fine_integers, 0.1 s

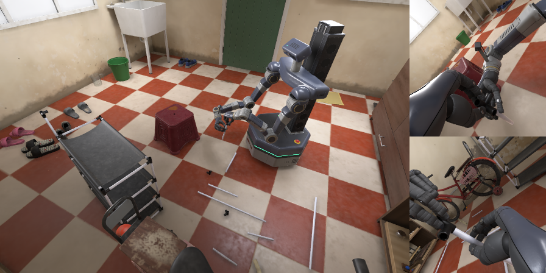R 501 15 310, -56 81 -15, 82 57 2, 7, tips 15 34 124, 24 55 125, 6 56 125, -10 43 56, -22 42 51. L 485 27 391, 16 -18 -97, -44 87 -23, 7, tips 15 -35 124, 24 -57 125, 7 -57 125, -10 -43 56, -22 -41 51. Base. Camera 859 1273 1392, -11 -73 -67, -99 14 1
50094,1530,30980,-8051,-15829,-7219,711,1492,3351,12384,2377,5475,12519,559,5649,12517,-1012,4342,5553,-2185,4182,5105,48526,2703,39116,-7093,29227,-3238,723,1450,-3488,12398,2387,-5698,12517,697,-5724,12548,-1002,-4319,5578,-2176,-4144,5081,0,0,0

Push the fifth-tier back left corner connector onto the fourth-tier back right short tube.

50096,1523,31102,-8043,-15814,-7222,0,2192,5250,11684,2147,4282,12021,522,4939,12230,-1025,4374,5522,-2124,4110,5136,48529,2733,38713,-7096,29234,-3189,0,1423,-5515,11607,2044,-4360,11947,630,-4796,12119,-1015,-4346,5559,-2135,-4144,5079,2,0,-1
